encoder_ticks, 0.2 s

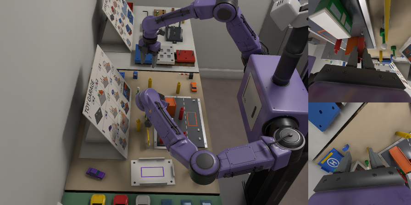R joints 147 0 -15 90 30 -69 -60, 540 -340 123, 0 1 -100, -88 48 0, 52. L joints 81 20 100 82 -37 -87 -37, 471 -79 80, -32 -59 -74, 88 -48 0, 17. Torso joints 634. Base. Camera 549 908 1058, -3 -72 -69, -100 -1 6
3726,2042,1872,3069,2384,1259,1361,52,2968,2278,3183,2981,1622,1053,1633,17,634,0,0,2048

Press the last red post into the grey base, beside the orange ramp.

3726,2042,1872,3069,2384,1259,1361,52,2964,2279,3180,2982,1617,1058,1629,0,634,0,0,2048
